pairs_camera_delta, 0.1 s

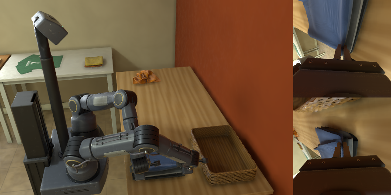R 187 357 1469, -7 35 93, 13 93 -34, 7. L -44 380 1443, -7 36 93, 13 93 -35, 7. Base. Camera 1111, -3 -86 -50

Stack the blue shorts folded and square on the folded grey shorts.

R: position x=+1 y=+2 z=-2 rotation rx=+0.5 ry=+0.0 rz=+0.0 grip=-2 | L: position x=+1 y=+2 z=-2 rotation rx=+0.6 ry=-0.3 rz=+0.4 grip=-1 | base forward=+0 left=+0 turn_left=+0.0
